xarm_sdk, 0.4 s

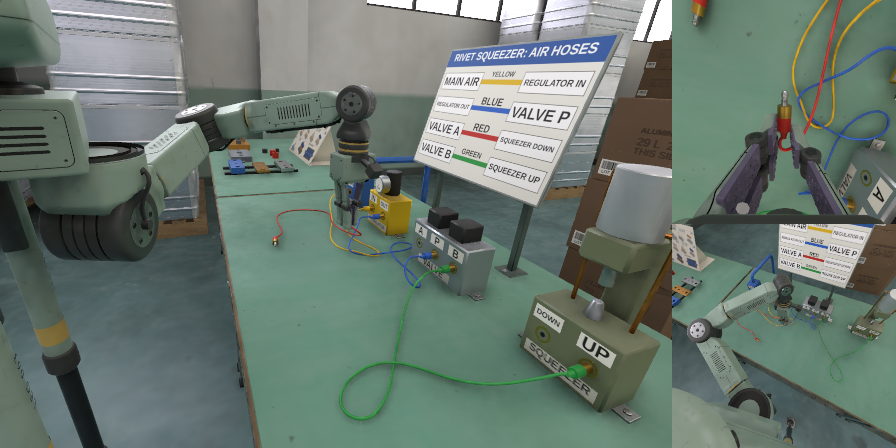R 676 16 101, 0 1 -100, 100 1 0, 13. Base. Camera 246 -564 382, 52 76 -38, 83 -55 4
arm.set_servo_cartesian([676.4, 15.6, 100.7, -179.9, -0.4, 90.7])
arm.set_gripper_position(94)
base.move(0.0, 0.0, 0.0)

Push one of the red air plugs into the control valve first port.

arm.set_servo_cartesian([698.1, -26.6, 100.3, -180.1, -0.3, 40.9])
arm.set_gripper_position(3)
base.move(0.2, -0.1, 0.0)
